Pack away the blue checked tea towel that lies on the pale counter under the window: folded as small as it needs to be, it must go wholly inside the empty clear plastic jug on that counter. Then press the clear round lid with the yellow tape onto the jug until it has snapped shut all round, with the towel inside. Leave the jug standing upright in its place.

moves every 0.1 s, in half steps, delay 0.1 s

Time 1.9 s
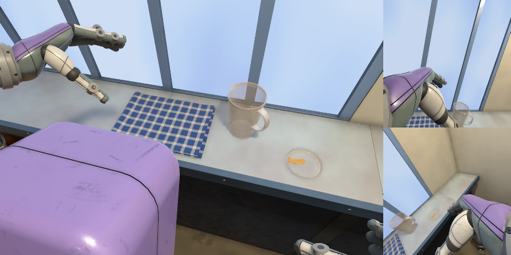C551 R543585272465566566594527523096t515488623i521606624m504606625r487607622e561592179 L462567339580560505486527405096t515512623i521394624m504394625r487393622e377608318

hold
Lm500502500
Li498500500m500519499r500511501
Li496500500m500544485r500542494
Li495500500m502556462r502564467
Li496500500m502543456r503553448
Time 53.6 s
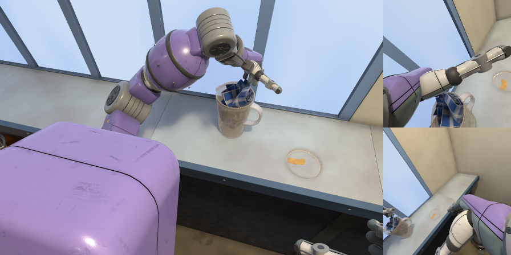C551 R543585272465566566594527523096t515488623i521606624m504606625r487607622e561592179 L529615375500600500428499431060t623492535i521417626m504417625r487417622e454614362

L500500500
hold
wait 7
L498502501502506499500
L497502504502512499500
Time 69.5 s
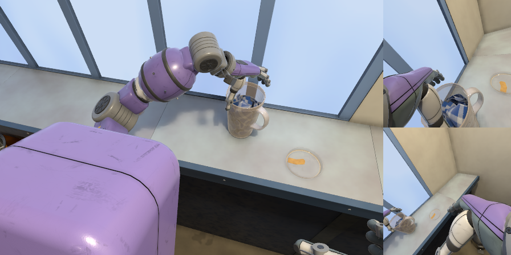C551 R542585272465566566594527523096t515488623i521606624m504606625r487607622e561592179 L534630382515599496418511444096t515524616i521382617m504381618r487381615e443624363

L499470503502496512500
L499466503505494522500
L498470501505494522500
L498478501504496516500
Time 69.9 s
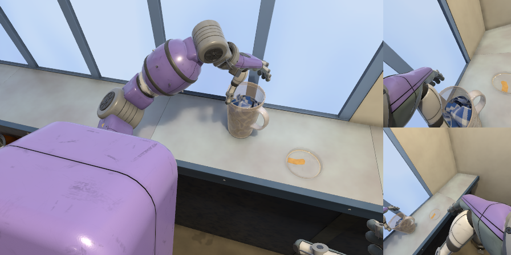C551 R542585272465566566594527523096t515488623i521606624m504606625r487607622e561592179 L534624383507600498418505442096t515524616i521382617m504381618r487381615e449620363

L498488501502498508500
hold
hold
hold
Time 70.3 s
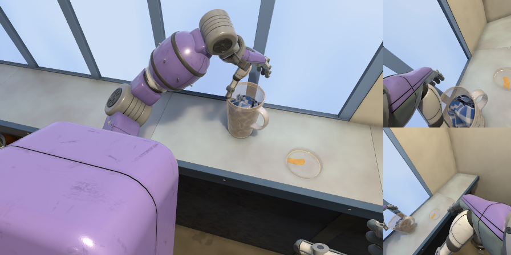C551 R542585272465566566594527523096t515488623i521606624m504606625r487607622e561592179 L533621383500600500419500441096t515524616i521382617m504381618r487381615e454617362

L508500493
L517500486500502500500
L536500471500504500500
L554500456500506500500
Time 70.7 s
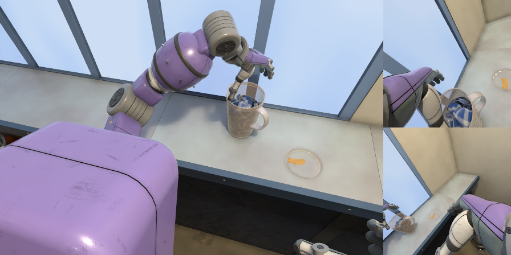C551 R542585272465566566594527523096t515488623i521606624m504606625r487607622e561592179 L536621381500600500419500442096t515524616i521382617m504381618r487381615e455617362

L569500443500508500500
L580500435500510500500
L583500431500512500500e571488479
L585500430500512500500e569486475
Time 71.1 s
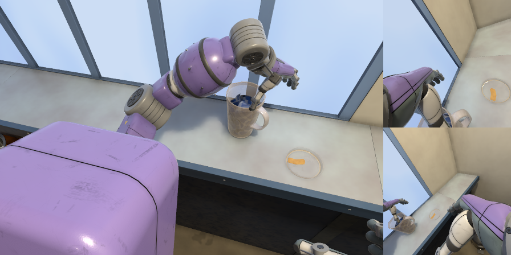C551 R543585272465566566594527523096t515488623i521606624m504606625r487607622e561592179 L550621369500600500416500446096t515524616i521382617m504381618r487381615e467616360

L585504430500510500500
L579510433500510500500
L573528438501512497500
L563550449501512497500
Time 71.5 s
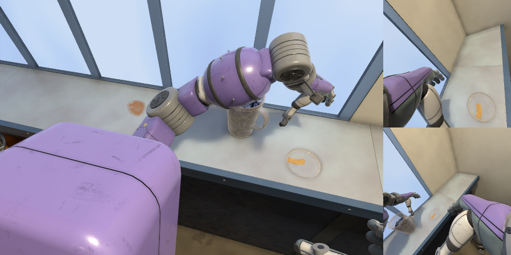C551 R543585272465566566594527523096t515488623i521606624m504606625r487607622e561592179 L569624353499600500411500455096t515524616i521382617m504381618r487381615e485614352

L541570466500512500500
L524580482500512500500
L510588492499510498500
L503590498499508498500e477546513
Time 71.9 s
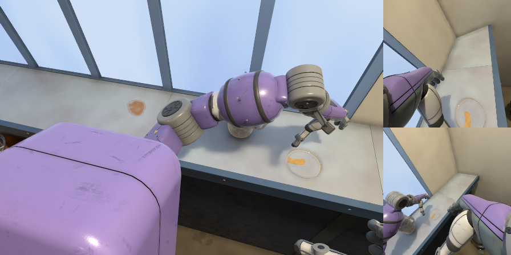C551 R543585272465566566594527523096t515488623i521606624m504606625r487607622e561592179 L576637348499600500408499461096t515524616i521382617m504381618r487381615e487620351

L500582500500508500500
L498574501500508500500
L500554500
L500536500500502500500
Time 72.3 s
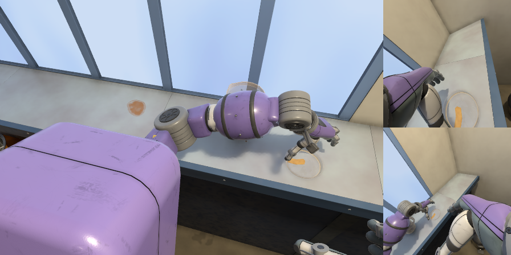C551 R543585272465566566594527523096t515488623i521606624m504606625r487607622e561592179 L576654348500600500406500467096t515524616i521382617m504381618r487381615e483629353

L500516500500502500500
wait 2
L500500500
Lt500499501r500501500
L500508500t500496502i500502501m500501500
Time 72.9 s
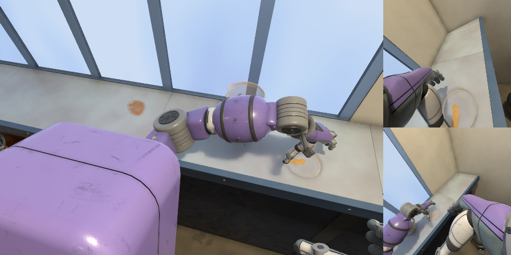C551 R542585272465566566594527523096t515488623i521606624m504606625r487607622e561592179 L576657348500600500405500468096t515524616i521382617m504381618r487381615e482632353

L499516498t500499501i500501501m500501501
L499528498t500497501i500502501
L499536498t500501499i501500500
L500536500i501500500
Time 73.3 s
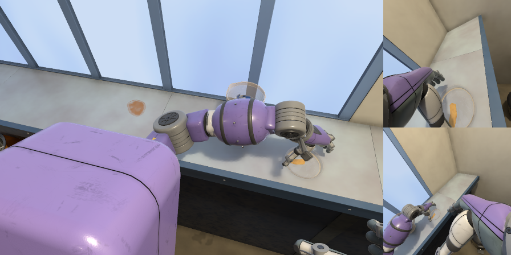C551 R542585272465566566594527523096t515488623i521606624m504606625r487607622e561592179 L576661348500600500405500467096t515522617i521384618m504382619r487382615e482634353

L500530500i500499500
L500526500t500501500
L500520500
L500510500
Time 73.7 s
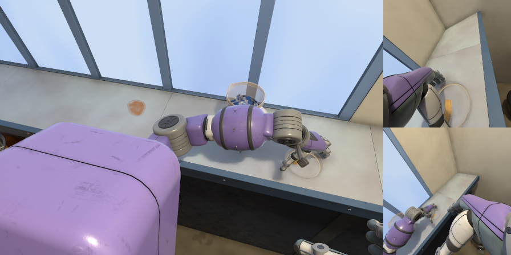C551 R543585272465566566594527523096t515488623i521606624m504606625r487607622e561592179 L576667348500600500405500468096t515523617i521383618m504382619r487382615e481637353

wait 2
Lt500498501i500504502m500503502r500501501
Lt500492505i500510506m500509505r500507505
Lt500488506i500513507m500512506r500511507
Li500513506m500512505r500512505
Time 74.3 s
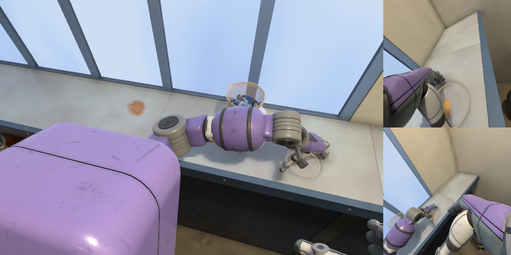C551 R543585272465566566594527523096t515488623i521606624m504606625r487607622e561592179 L576668348500600500405500468096t515521618i521386620m504385621r487384616e481638353

Lt500497502i500503501m500513503r500512503
Lt500493502i499504501m500499499r500504501
Lt501490503i499505501m500496498
Li500505502
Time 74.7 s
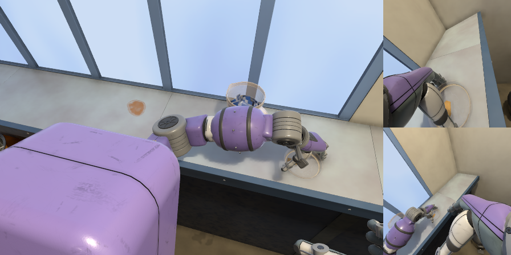C551 R542585272465566566594527523096t515488623i521606624m504606625r487607622e561592179 L576668348501600500405501468096t514517621i521391623m504393624r487397622e480637353

Lm500499500
Lt500492503
hold
hold
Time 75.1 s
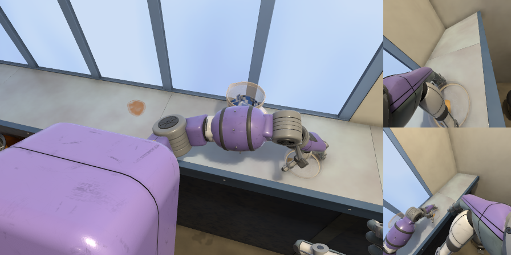C551 R542585272465566566594527523096t515488623i521606624m504606625r487607622e561592179 L575668348500600500405500467096t515515621i522389622m504390623r487396622e481637353

L500500500
L500492500
L500484500t499495502
L500474500500498500500
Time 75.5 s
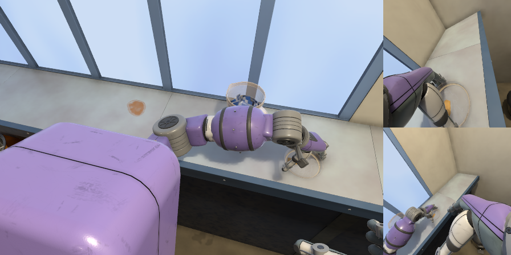C551 R543585272465566566594527523096t515488623i521606624m504606625r487607622e561592179 L575667348500600500405500467096t515514622i522390623m504391623r487396622e481637353

L500458500500496500500
L502442499500496500500e509466500
L502428499500494500500
L500420500500494500500t501493502i499507502
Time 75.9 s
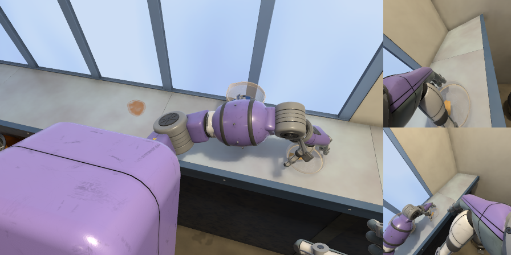C551 R542585272465566566594527523096t515488623i521606624m504606625r487607622e561592179 L576659348500600500406500466096t514515622i522391623m504391623r487396622e482633353

L500418500500492500500
L500416500500492500500
L500414500500492500500
L498416501500494500500
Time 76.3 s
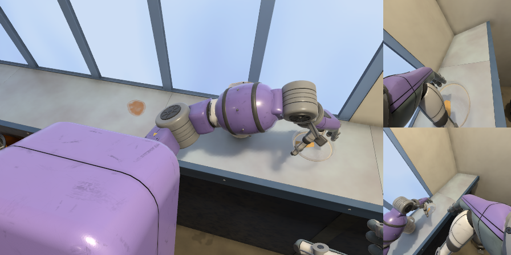C551 R543585272465566566594527523096t515488623i521606624m504606625r487607622e561592179 L576640348500600500408500460096t515515622i521391623m504391623r487396622e487622351

L491418505500494500500
L483422514500492500500
L467438527500490500500e487462505
L453454540501490502500e468472516
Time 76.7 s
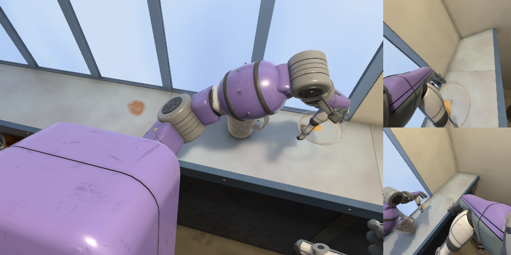C551 R543585272465566566594527523096t515488623i521606624m504606625r487607622e561592179 L574625349500600500410500456096t515515622i521391623m504391623r487396622e488615350

L441478551501490502500
L436492554500492500500
L434502555500494500500
L436504554500494500500
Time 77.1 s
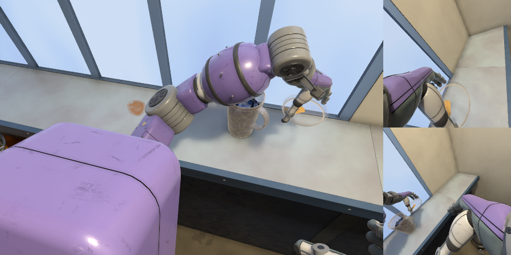C551 R543585272465566566594527523096t515488623i521606624m504606625r487607622e561592179 L561619360500600500414500449096t515515622i521391623m504391623r487396622e477613356

L436506554500492500500
L436506554500492500500
L435506552500494500500
L436506554500494500500
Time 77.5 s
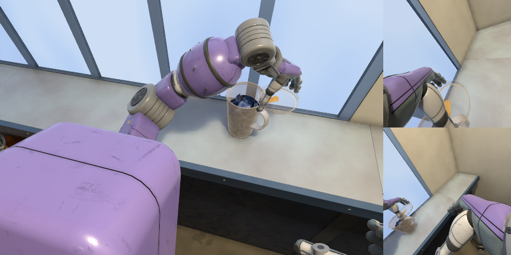C551 R543585272465566566594527523096t515488623i521606624m504606625r487607622e561592179 L547620371500600500417501445096t515515622i521391623m504391623r487396622e465616361

L439504550499494503500
L446504546499492503500e451500507
L459504534
L475502521
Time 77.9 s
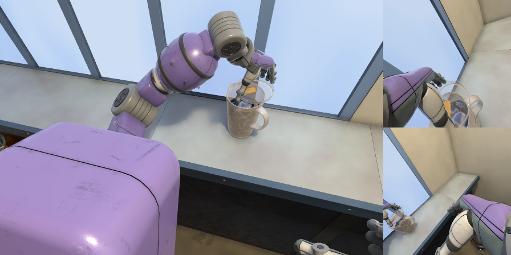C551 R542585272465566566594527523096t515488623i521606624m504606625r487607622e561592179 L536621380500600500419500442096t515515622i521391623m504391623r487396622e457617362

L490504510
L497500504500498500500
hold
hold
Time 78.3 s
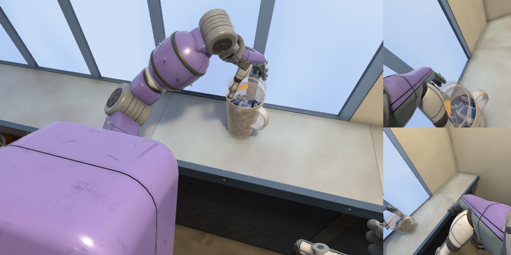C551 R543585272465566566594527523096t515488623i521606624m504606625r487607622e561592179 L533621383500600500420500441096t515515622i521391623m504391623r487396622e454617362

L500510500
L500520500502500499500
L501526502
L501526502503500498500
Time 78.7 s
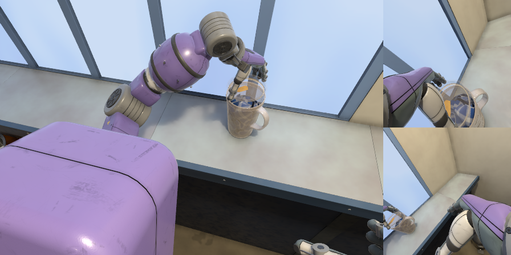C551 R543585272465566566594527523096t515488623i521606624m504606625r487607622e561592179 L533624383500600501420500440096t515515622i521391623m504391623r487396622e452619363

L500524500
L500522500t500495502
L500518500
L500516500
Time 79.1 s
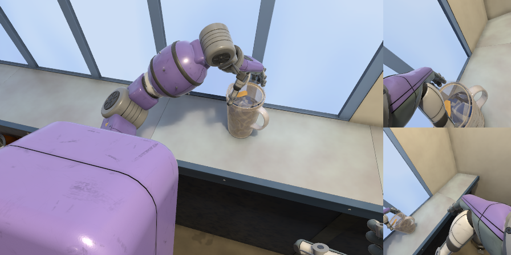C551 R542585272465566566594527523096t515488623i521606624m504606625r487607622e561592179 L533628383501600502420502440096t515515622i521392623m504391623r487396622e450620363

L500508500
hold
hold
Lt500495502i500505502
Lt500498501i500502501
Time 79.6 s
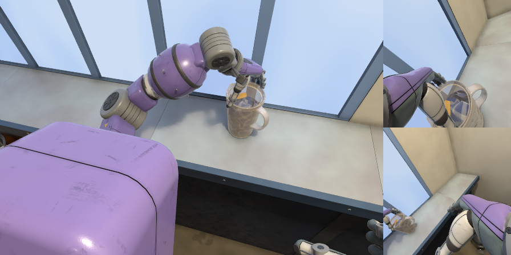C551 R543585272465566566594527523096t515488623i521606624m504606625r487607622e561592179 L533630383501600502420502440096t515517621i521391623m504391623r487396622e449621363

Lt500501500i500500499m500499500r500499500
Lt500501499i500499499m500498499r500498500
Lt500502499i500498499m500497499r500497500
Lt500502499i500497499m500497498r500497499
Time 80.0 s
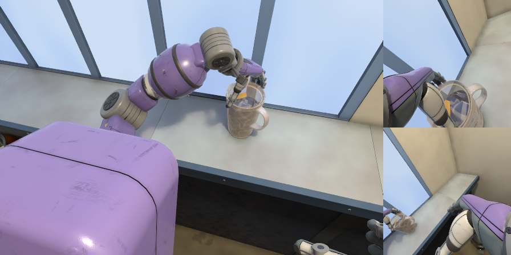C551 R543585272465566566594527523096t515488623i521606624m504606625r487607622e561592179 L533630383501600502420502440096t514519620i521390622m504390623r487395622e449621363

Lt500506496i500496497m500496497r500494497
Lt500505497i500498498m500497498r500492495
Lt500502498m500499499
Lt501498501i500499500
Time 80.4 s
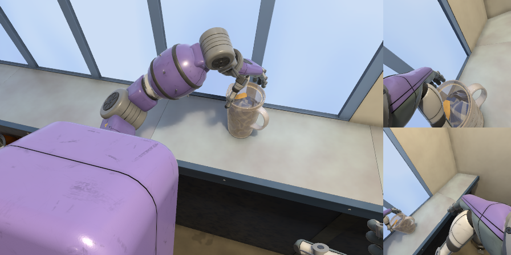C551 R543585272465566566594527523096t515488623i521606624m504606625r487607622e561592179 L533630383501600502420502440096t514523618i521387620m504386620r487386618e449621363

hold
hold
Lt500499500
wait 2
L500492500
L500484500498500501500
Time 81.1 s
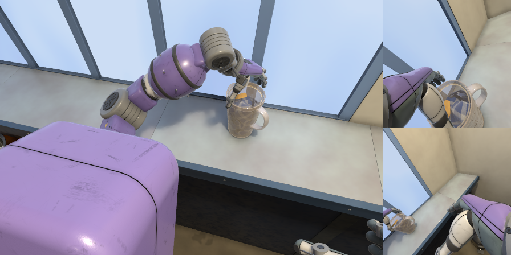C551 R543585272465566566594527523096t515488623i521606624m504606625r487607622e561592179 L533630383501600502420502440096t515520619i521386620m504386620r487385617e450621363

L500470500
L500462500498500501500
L500466500
L502476499498500501500
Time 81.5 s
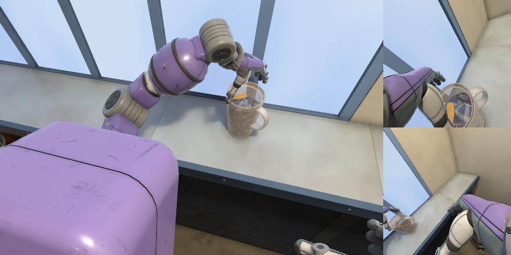C551 R543585272465566566594527523096t515488623i521606624m504606625r487607622e561592179 L533624383500600501420500440096t515520619i521386620m504386620r487385617e453618363

L500488500
L500494500
hold
hold
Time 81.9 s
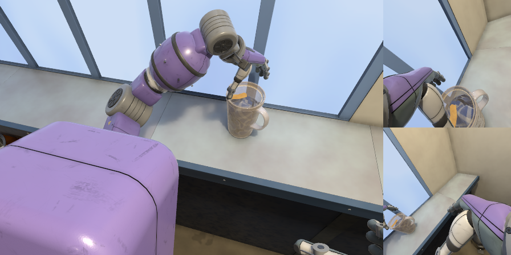C551 R543585272465566566594527523096t515488623i521606624m504606625r487607622e561592179 L533621383500600500420500440096t515520619i521386620m504386620r487385617e454617362

Lt501503500i500505503m500507504r500505504
Lt501492504i500513505m500512503r500513504
Lt500487505i501513504m500513502r499513504
Lt497484505i501513504m499513502r498513503
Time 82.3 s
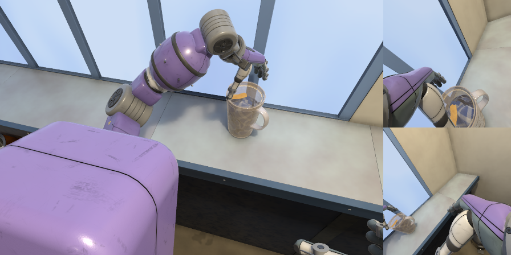C551 R543585272465566566594527523096t515488623i521606624m504606625r487607622e561592179 L533621383500600500420500440096t516515622i522397624m504397623r487396621e454617362

Lt496479505i501513503m499510502r499513502
Lt497482504i500513502m500509502r500513502
Lt499483502i500513501m500510501r501513501
Lt501486501i499513501m500510501r501513500
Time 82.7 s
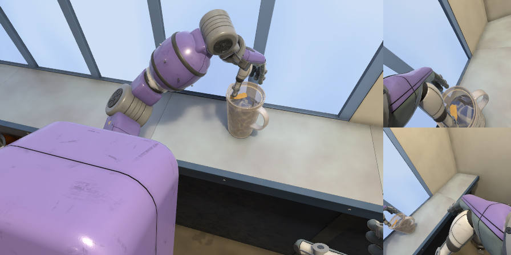C551 R543585272465566566594527523096t515488623i521606624m504606625r487607622e561592179 L533621383500600500420500440072t512496626i522410627m503407625r486409623e454617362

Lt501488500i499513500m500510501r501513499
Lt502489498i499513499m500509500r501513499
Lt501491498i500511499m501509500r501511499
Lt501492498i500508499m501510500r500509499
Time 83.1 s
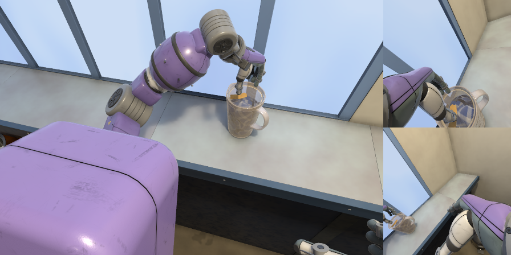C551 R543585272465566566594527523096t515488623i521606624m504606625r487607622e561592179 L533621383500600500420500440042t514480626i521426627m503419626r487425622e454617362

L500502500t501495499i500505499m501509500r500505499
L501510497m500509499
L501520497
L500524496
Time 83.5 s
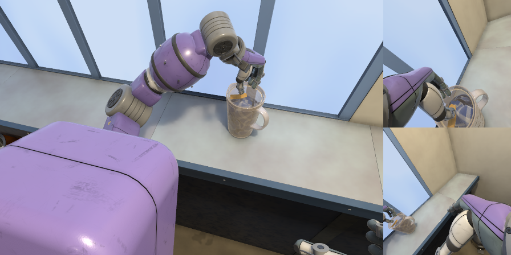C551 R543585272465566566594527523096t515488623i521606624m504606625r487607622e561592179 L533623383500600500420500440027t515474625i521433625m504432625r487432621e453618362

L500524496
L501522497
L502520499
L500520500
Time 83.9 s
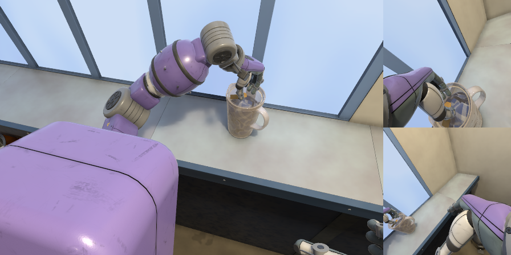C551 R543585272465566566594527523096t515488623i521606624m504606625r487607622e561592179 L533628382500600500420500440026t515474624i521433625m504433625r487432621e451621363

L500518500
L500522500
L501526502i499500500
hold
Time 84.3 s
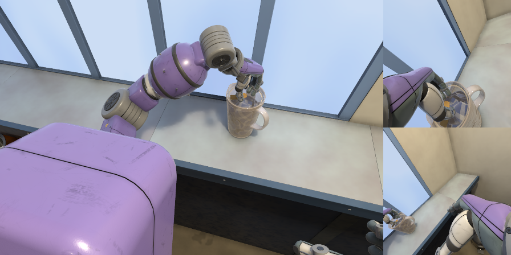C551 R542585272465566566594527523096t515488623i521606624m504606625r487607622e561592179 L533629382501600500420501440026t515473624i521432625m504433625r487432621e451621363

hold
L500516504t501502501i500501500
L500504504t502502501i501502500
L499484507
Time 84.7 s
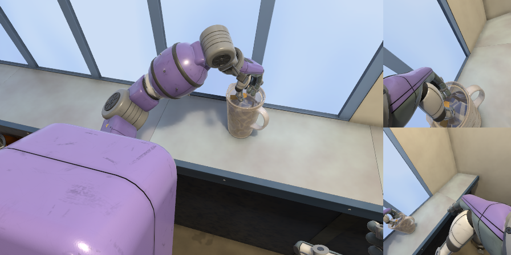C551 R543586272465566566594527523096t515488623i521606624m504606625r487607622e561592179 L533629382500600500420500440026t515474624i521433625m504433625r487432621e451621363

L499464507t501500500i500499500e511478499
L499458503t499499499i500499500
L498468501
L500484500t499500500
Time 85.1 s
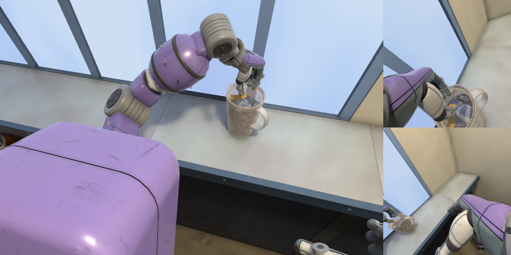C551 R542585272465566566594527523096t515488623i521606624m504606625r487607622e561592179 L533623383500600500420500440026t516474624i521433625m504433625r487432621e453618363

hold
hold
hold
L498492497503502496500t500503500i500497500m500497500r500497500
